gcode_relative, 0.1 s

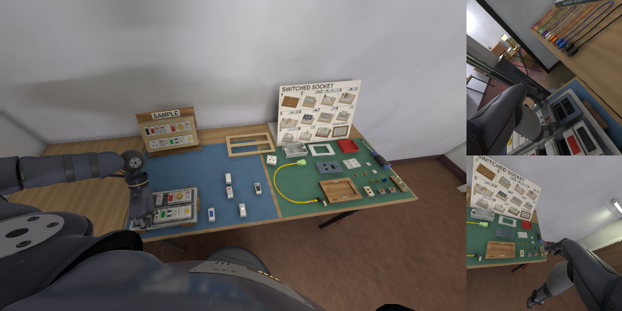R 360 -470 351, 0 0 -100, 97 -25 0, 96, tips 15 -12 123, 21 106 124, 4 106 125, -13 107 122, -28 104 102. L 219 366 58, -2 -2 -100, 94 35 -2, 41, tips 15 -18 124, 24 -74 126, 6 -74 125, -10 -42 58, -22 -42 52. Base. Camera 122 17 655, 59 14 -80, 23 -97 0

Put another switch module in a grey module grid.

T2 G91 G1 X-0.1 Y-0.2 Z-0.5 A0.0 B0.0 C0.0 S25.7
